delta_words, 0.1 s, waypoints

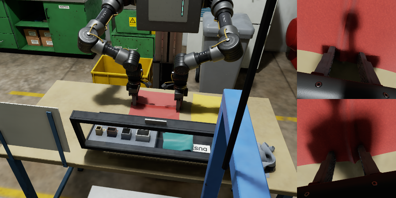R -78 870 1156, 0 100 0, -15 0 -99, 44. L 166 871 1113, 0 100 0, 16 0 99, 43. Base. Camera 884, 0 60 80, 100 0 0

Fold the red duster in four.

R left 1 down 3 near 1 tipaway 0 close 8 L right 1 down 3 tipaway 0 close 8 B500500500
